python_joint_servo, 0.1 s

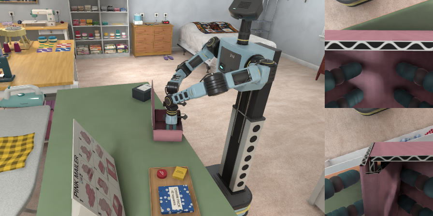R joints 36 29 -62 102 45 -93 -13, 403 -99 870, 1 0 -100, 31 95 0, 44, tips 19 -29 113, 19 31 115, -19 31 115, -19 -15 110. L joints 86 9 -125 80 -87 54 143, 451 31 857, 0 0 -100, 31 95 0, 37, tips 19 26 111, 19 -26 111, -19 -26 111, -19 26 111. Torso joints 799. Base. Camera 874 1073 1655, -29 -82 -49, -95 31 4
right.servo_j([0.625, 0.515, -1.087, 1.773, 0.778, -1.630, -0.227])
right.gripper.move(0.044)
right.move_thumb(0.019, -0.029, 0.113)
right.move_index(0.019, 0.031, 0.115)
right.move_middle(-0.019, 0.031, 0.115)
right.move_ring(-0.019, -0.015, 0.110)
left.servo_j([1.506, 0.160, -2.180, 1.390, -1.520, 0.948, 2.487])
left.gripper.move(0.037)
left.move_thumb(0.019, 0.026, 0.111)
left.move_index(0.019, -0.026, 0.111)
left.move_middle(-0.019, -0.026, 0.111)
left.move_ring(-0.019, 0.026, 0.111)
torso.move(0.799)
base.move(0.000, 0.000, 0.000)

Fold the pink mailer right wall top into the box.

right.servo_j([0.628, 0.514, -1.084, 1.772, 0.784, -1.634, -0.230])
right.gripper.move(0.012)
right.move_thumb(0.019, -0.015, 0.106)
right.move_index(0.019, 0.009, 0.104)
right.move_middle(-0.019, 0.009, 0.104)
right.move_ring(-0.019, -0.001, 0.098)
left.servo_j([1.487, 0.155, -2.186, 1.369, -1.524, 0.938, 2.477])
left.gripper.move(0.042)
left.move_thumb(0.019, 0.031, 0.113)
left.move_index(0.019, -0.033, 0.114)
left.move_middle(-0.019, -0.030, 0.113)
left.move_ring(-0.019, 0.030, 0.113)
torso.move(0.798)
